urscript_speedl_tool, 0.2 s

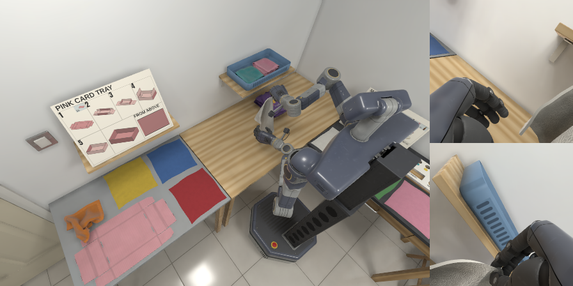R 358 852 947, 15 77 62, -49 -48 72, 0, tips 16 40 123, 20 55 127, 4 52 124, -12 48 122, -28 50 109. L 319 1032 856, 4 37 93, 100 5 -7, 35, tips 15 -22 124, 21 -72 126, 4 -72 125, -13 -72 122, -28 -75 109. Base. Camera 1225, 2 81 58, 100 -2 0

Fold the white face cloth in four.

speedl(in_tool([0.000, 0.000, 0.000, 0.00, 0.00, 0.00]), a=5) # right
rq_move(255) # right
set_thumb([0.000, 0.000, 0.000]) # right
set_index([0.000, 0.000, 0.000]) # right
set_middle([0.000, 0.000, 0.000]) # right
set_ring([0.000, 0.000, 0.000]) # right
set_little([0.000, 0.000, 0.000]) # right
speedl(in_tool([0.000, 0.000, 0.000, 0.00, 0.00, 0.00]), a=5) # left
rq_move(162) # left
set_thumb([0.000, 0.000, 0.000]) # left
set_index([0.000, 0.000, 0.000]) # left
set_middle([0.000, 0.000, 0.000]) # left
set_ring([0.000, 0.000, 0.000]) # left
set_little([0.000, 0.000, 0.000]) # left
set_base([0.000, 0.000, 0.00])
